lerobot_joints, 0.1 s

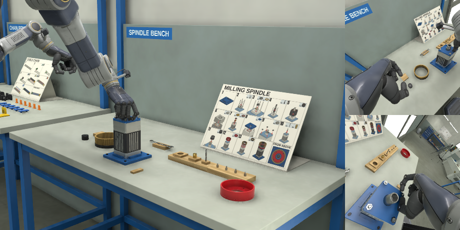R joints -22 43 -36 47 -2 -110 133, 478 -30 1009, 0 0 -100, 3 -100 0, 4, tips 15 32 105, 26 59 107, 6 44 65, -9 41 58, -22 41 53. L joints 76 38 -52 89 65 -86 -21, 463 353 1152, -8 -33 -94, -97 25 -1, 8, tips 18 -30 106, 18 -64 108, 6 -43 74, -10 -40 66, -21 -39 59. Torso joints 842. Base. Camera -478 -1222 1382, 70 68 -22, 70 -71 1
{"right_j1.pos": -22.4, "right_j2.pos": 42.8, "right_j3.pos": -36.2, "right_j4.pos": 46.6, "right_j5.pos": -2.5, "right_j6.pos": -110.2, "right_j7.pos": 133.1, "right_grip.pos": 5, "right_thumb_x.pos": 15.1, "right_thumb_y.pos": 32.0, "right_thumb_z.pos": 105.5, "right_index_x.pos": 26.1, "right_index_y.pos": 59.1, "right_index_z.pos": 107.2, "right_middle_x.pos": 6.5, "right_middle_y.pos": 43.7, "right_middle_z.pos": 64.8, "right_ring_x.pos": -9.4, "right_ring_y.pos": 41.0, "right_ring_z.pos": 58.3, "right_little_x.pos": -22.0, "right_little_y.pos": 40.5, "right_little_z.pos": 53.0, "left_j1.pos": 76.2, "left_j2.pos": 38.2, "left_j3.pos": -52.3, "left_j4.pos": 88.6, "left_j5.pos": 65.5, "left_j6.pos": -85.9, "left_j7.pos": -21.2, "left_grip.pos": 9, "left_thumb_x.pos": 17.6, "left_thumb_y.pos": -30.3, "left_thumb_z.pos": 106.4, "left_index_x.pos": 17.8, "left_index_y.pos": -64.1, "left_index_z.pos": 108.2, "left_middle_x.pos": 6.0, "left_middle_y.pos": -43.5, "left_middle_z.pos": 74.0, "left_ring_x.pos": -9.9, "left_ring_y.pos": -39.9, "left_ring_z.pos": 66.0, "left_little_x.pos": -21.1, "left_little_y.pos": -39.1, "left_little_z.pos": 59.3, "t1.pos": 842.2, "forward.pos": 0.0, "left.pos": 0.0, "turn_left.pos": 0.0}

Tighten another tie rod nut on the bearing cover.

{"right_j1.pos": -14.8, "right_j2.pos": 35.6, "right_j3.pos": -45.3, "right_j4.pos": 60.9, "right_j5.pos": -8.7, "right_j6.pos": -104.9, "right_j7.pos": 114.9, "right_grip.pos": 6, "right_thumb_x.pos": 16.3, "right_thumb_y.pos": 32.1, "right_thumb_z.pos": 106.2, "right_index_x.pos": 20.1, "right_index_y.pos": 62.1, "right_index_z.pos": 108.2, "right_middle_x.pos": 6.5, "right_middle_y.pos": 43.7, "right_middle_z.pos": 70.8, "right_ring_x.pos": -9.4, "right_ring_y.pos": 40.0, "right_ring_z.pos": 62.1, "right_little_x.pos": -21.9, "right_little_y.pos": 40.5, "right_little_z.pos": 54.8, "left_j1.pos": 76.3, "left_j2.pos": 38.1, "left_j3.pos": -52.3, "left_j4.pos": 88.8, "left_j5.pos": 65.4, "left_j6.pos": -85.9, "left_j7.pos": -21.1, "left_grip.pos": 9, "left_thumb_x.pos": 17.7, "left_thumb_y.pos": -30.6, "left_thumb_z.pos": 106.8, "left_index_x.pos": 17.3, "left_index_y.pos": -64.2, "left_index_z.pos": 108.1, "left_middle_x.pos": 5.8, "left_middle_y.pos": -43.9, "left_middle_z.pos": 74.0, "left_ring_x.pos": -10.2, "left_ring_y.pos": -40.3, "left_ring_z.pos": 65.4, "left_little_x.pos": -21.2, "left_little_y.pos": -38.8, "left_little_z.pos": 59.4, "t1.pos": 842.2, "forward.pos": 0.0, "left.pos": -0.2, "turn_left.pos": 0.0}
